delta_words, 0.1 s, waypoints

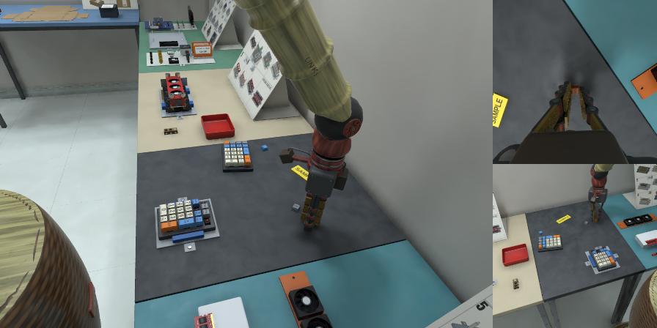R 176 525 455, 1 100 0, -36 0 -93, 15. Camera 552, 3 62 78, 100 -5 0

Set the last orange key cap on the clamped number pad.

R tipaway 0 close 7
